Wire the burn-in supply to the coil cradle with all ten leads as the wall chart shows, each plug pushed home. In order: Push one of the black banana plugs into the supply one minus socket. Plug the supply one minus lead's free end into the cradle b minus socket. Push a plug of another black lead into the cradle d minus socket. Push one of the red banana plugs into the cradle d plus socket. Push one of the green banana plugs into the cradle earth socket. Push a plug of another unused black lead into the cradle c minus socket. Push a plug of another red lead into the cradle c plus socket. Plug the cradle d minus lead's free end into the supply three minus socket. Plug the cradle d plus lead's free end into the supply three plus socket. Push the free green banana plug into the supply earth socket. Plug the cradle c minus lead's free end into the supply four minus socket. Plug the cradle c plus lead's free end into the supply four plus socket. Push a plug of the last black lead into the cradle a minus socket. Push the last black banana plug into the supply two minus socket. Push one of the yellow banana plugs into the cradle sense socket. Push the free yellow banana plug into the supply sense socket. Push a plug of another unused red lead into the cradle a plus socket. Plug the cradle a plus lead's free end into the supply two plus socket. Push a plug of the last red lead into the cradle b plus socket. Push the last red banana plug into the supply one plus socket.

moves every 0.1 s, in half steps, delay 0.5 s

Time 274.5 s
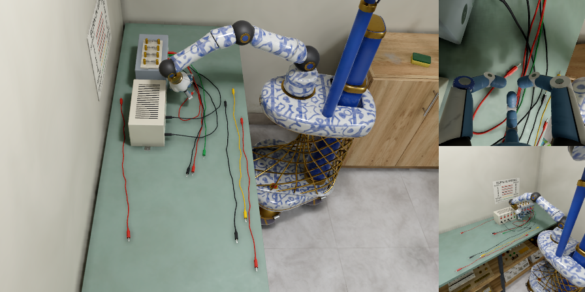C549 R491835617528585546596473491022t500481633i517509632m483509632e545750612

R512538512t500503500i497499500m503499500
R509532511t500501499i498499499m502499499
R506526510t500500501i500500501m500500501
R503516505t500501500i499499500m501499500
Rt500503499i497498499m504498499
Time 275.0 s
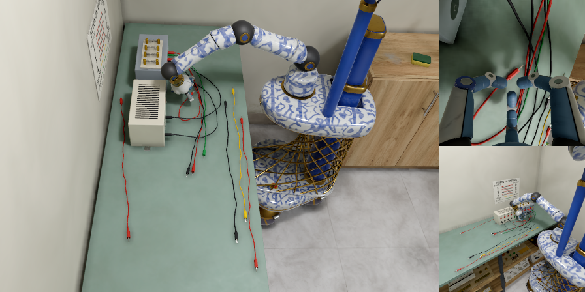C549 R493841619527585546596474492020t500483633i516509632m484509632e545750612

Ri496498498m504498498
Rt500502499
Rt500502500i497498499m502499499
hold
hold
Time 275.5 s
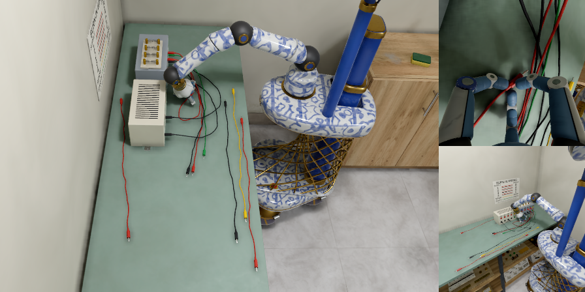C549 R495848621526585546596474492014t500485632i513507632m487508632e544752613

Rm502499499
hold
Rt500502499
hold
Rm501498499
R500498500i499500501
R500490500
R500476500m502498499
R498462497t500503498i498499499m503497498
R495450491t500502499i499499499m502498499
